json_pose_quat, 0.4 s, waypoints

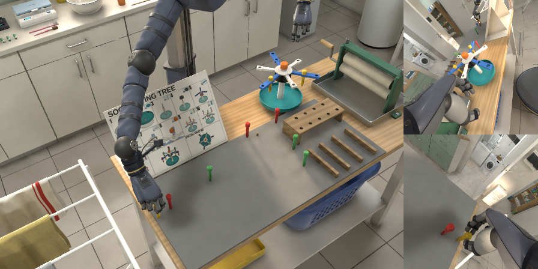R 204 -812 945, 0 0 -100, 85 -52 0, 15, tips 15 31 125, 24 61 126, 6 61 126, -10 40 66, -21 39 60. L 405 158 1061, 0 0 -100, -20 98 0, 35, tips 15 -22 124, 23 -72 125, 6 -72 125, -10 -40 66, -21 -39 60. Base. Camera 685 -1386 1984, -32 63 -71, 91 41 -5
{"right": {"position": [0.204, -0.812, 0.945], "rotation": [0.000, -0.872, -0.489, -0.001], "gripper": 0.015, "thumb": [0.015, 0.031, 0.125], "index": [0.024, 0.061, 0.126], "middle": [0.006, 0.061, 0.126], "ring": [-0.010, 0.040, 0.066], "little": [-0.021, 0.039, 0.060]}, "left": {"position": [0.405, 0.158, 1.061], "rotation": [0.000, 0.099, -0.995, 0.000], "gripper": 0.035, "thumb": [0.015, -0.022, 0.124], "index": [0.023, -0.072, 0.125], "middle": [0.006, -0.072, 0.125], "ring": [-0.010, -0.040, 0.066], "little": [-0.021, -0.039, 0.060]}, "base": [0.000, 0.000, 0.000]}

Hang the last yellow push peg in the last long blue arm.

{"right": {"position": [0.204, -0.811, 0.946], "rotation": [0.000, -0.872, -0.489, 0.000], "gripper": 0.000, "thumb": [0.016, 0.039, 0.122], "index": [0.023, 0.055, 0.124], "middle": [0.006, 0.055, 0.123], "ring": [-0.010, 0.040, 0.064], "little": [-0.021, 0.039, 0.058]}, "left": {"position": [0.405, 0.159, 1.062], "thumb": [0.014, -0.021, 0.124]}}
